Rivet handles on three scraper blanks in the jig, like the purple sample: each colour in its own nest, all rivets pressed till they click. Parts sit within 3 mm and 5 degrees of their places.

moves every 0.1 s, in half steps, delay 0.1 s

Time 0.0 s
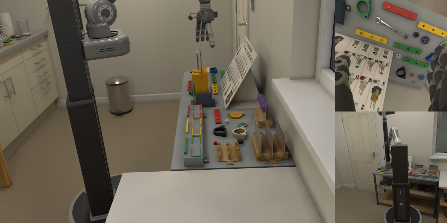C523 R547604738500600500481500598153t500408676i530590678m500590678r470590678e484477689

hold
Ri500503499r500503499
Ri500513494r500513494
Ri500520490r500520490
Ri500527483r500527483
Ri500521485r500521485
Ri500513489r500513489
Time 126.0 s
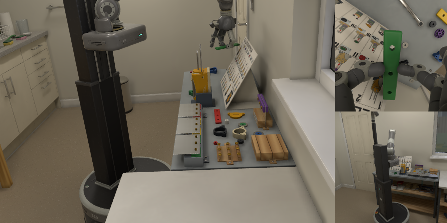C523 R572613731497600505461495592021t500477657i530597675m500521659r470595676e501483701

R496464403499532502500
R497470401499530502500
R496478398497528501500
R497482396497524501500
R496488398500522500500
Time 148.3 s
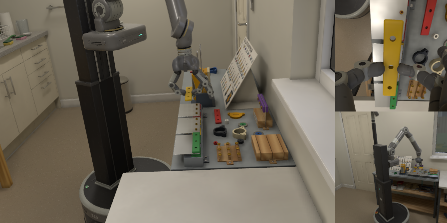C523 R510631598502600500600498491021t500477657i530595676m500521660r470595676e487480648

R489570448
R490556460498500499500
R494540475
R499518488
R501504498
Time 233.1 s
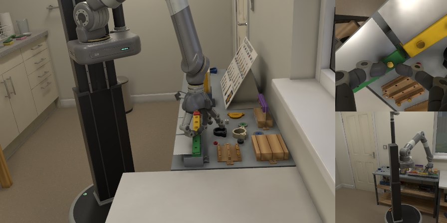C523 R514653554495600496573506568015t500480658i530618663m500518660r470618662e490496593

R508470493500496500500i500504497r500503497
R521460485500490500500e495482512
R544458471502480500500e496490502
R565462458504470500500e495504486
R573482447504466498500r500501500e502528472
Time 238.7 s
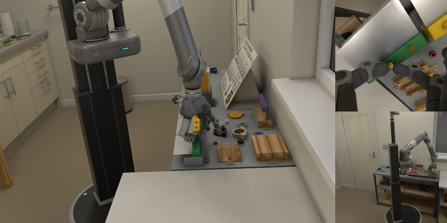C523 R512653541499600499573501568006t500484658i530601673m500513660r470600673e484498582

hold
hold
R500500502
R498502500i500499500m500497499
Rt500501500m500499500
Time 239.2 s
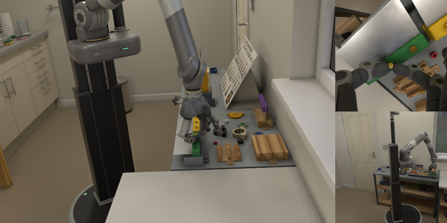C523 R512653541499600499573501568006t500484658i530601674m500513660r470600673e484498582

Rt500499500i500501500m500501500
R500500500t500497500i500501500m500502500
Rt500496500m500504500
Ri500510494m500504500r500511494
Ri500515490m500503500r500518489
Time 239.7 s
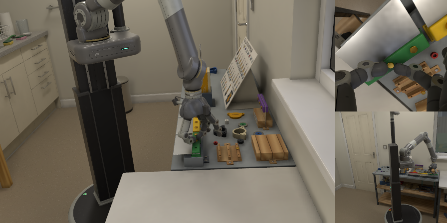C523 R512654541499600499573501568011t500481658i530602673m500515660r470600673e484499582

Ri500517488m500502500r500519488
R500498500t500499500i500513490r500513491
R500490500i500509493r500507494
R502482500r500503497
R510470499500496500500i500502498r500504497e499482516
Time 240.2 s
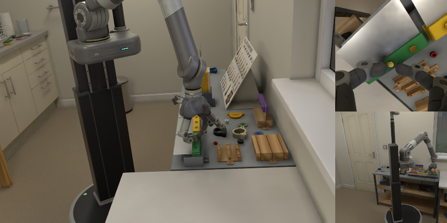C523 R512652541499600499573501568015t500480658i530623658m500518660r470621660e484498582

R520460497500488500500i500501499e499478518
R542458493500478500500e501484514
R557464490502470500500i500503497e505498508
R569482490502466500500
R574500491502464500500
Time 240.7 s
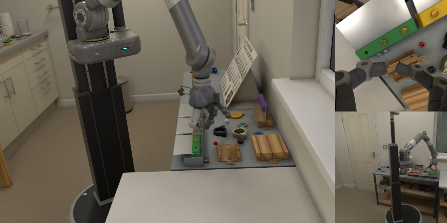C523 R521643540500600499562501579015t500480658i530623659m500518660r470625657e484494586

R574516493502464500500
R574526493502464498500
R570538494500466498500i500504496
R564548494500466498500
R554560497502468498500
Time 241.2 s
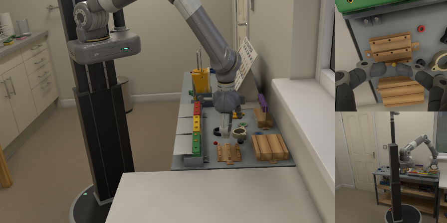C523 R543649538499600501528499596015t500480658i530622659m500518660r470625656e490508583

R540568495502476498500
R522558497500486498500
R508540497
R500518500
hold
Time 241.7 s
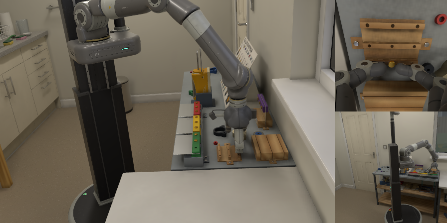C523 R550664537499600502512498599015t500480658i530622659m500518660r470625656e493526579

hold
Rt500504500i500503498m500496500
Rt500505500m500495500
Rm500495500
Rt500504500m500495500
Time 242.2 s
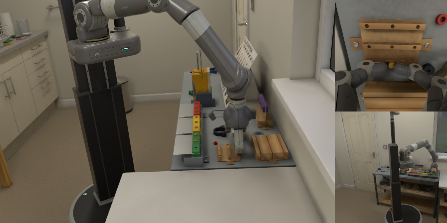C523 R550664537500600502513498599010t500482658i530624658m500515660r470625656e493526579

Rt500504500m500500499
Rt500499500m500499499
Rt500500498i500498502m500495497r500497503
Rt500501498i500493506m500494497r500493506
Ri500493506r500493506
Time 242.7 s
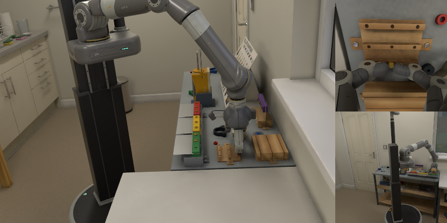C523 R550664537500600502513498599006t500484658i530624658m500513660r470624658e493526579

R500492498i500492506m500495498r500492506
R500482498i500492506r500492506e503486508
R496468498500502500500i500492506r500492506
R490458499500506500500i500492505r500492505
R478446493500516500500i500492505r500492505
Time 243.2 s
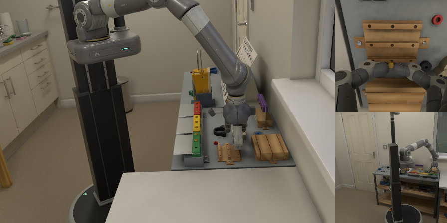C523 R550660537500600502513498599006t500484658i530612667m500513660r470613667e493523580

R463440490500526500500i500493504r500493504
R451446487500532500500i500493504r500493504
R441458486500534502500
R433466486500534502500
R429472485500534502500
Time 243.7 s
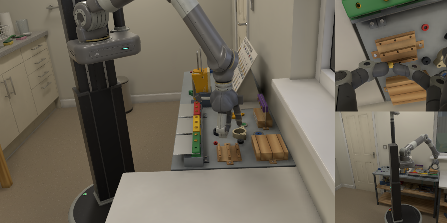C523 R537645534501600501540499592006t500484658i530601673m500513660r470601673e488506581

R425482485500534502500e478464499
R425496483500534500500e482474497
R427516485500532500500e483488489
R431530488500528502500e487502483
R447536491500520502500
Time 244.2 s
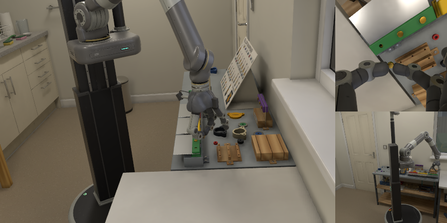C523 R517644529501600500567499574006t500484658i530601674m500513660r470601674e481497580

R470530494500512500500
R488518499500506500500
hold
hold
hold
